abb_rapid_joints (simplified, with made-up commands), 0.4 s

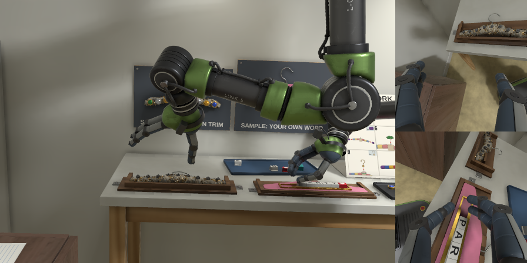R joints 1 -24 103 40 -96 -8, 321 -68 61, 43 60 -67, 90 -28 32, 23, tips 0 -21 145, 12 19 147, -12 20 147. L joints 39 -14 118 36 -112 15, 414 339 169, 65 -2 -76, -45 -82 -36, 126, tips 0 75 145, 12 -74 147, -12 -74 147. Torso joints 773. Base. Camera -402 922 422, 75 -63 -20, -64 -77 4
T_ROB_R: MoveAbsJ [0.5,-24.2,102.9,40.2,-96.3,-8.4], v10, fine, tool0;
T_ROB_R: g_MoveTo 23.0;
T_ROB_R: Set_thumb [0.0,-20.6,145.2];
T_ROB_R: Set_index [11.5,19.1,146.7];
T_ROB_R: Set_middle [-11.5,20.0,146.9];
T_ROB_L: MoveAbsJ [39.2,-14.3,117.6,36.3,-111.6,14.5], v10, fine, tool0;
T_ROB_L: g_MoveTo 126.1;
T_ROB_L: Set_thumb [0.0,75.2,145.4];
T_ROB_L: Set_index [11.5,-74.1,146.5];
T_ROB_L: Set_middle [-11.5,-74.1,146.5];
Set_torso [773.1];
Set_base [0.0,0.0,0.0];

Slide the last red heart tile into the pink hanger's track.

T_ROB_R: MoveAbsJ [3.9,-15.8,102.5,24.7,-106.6,-40.0], v200, fine, tool0;
T_ROB_R: g_MoveTo 22.7;
T_ROB_R: Set_thumb [0.0,-20.7,145.2];
T_ROB_R: Set_middle [-11.5,19.3,146.9];
Set_base [0.1,0.0,0.0];
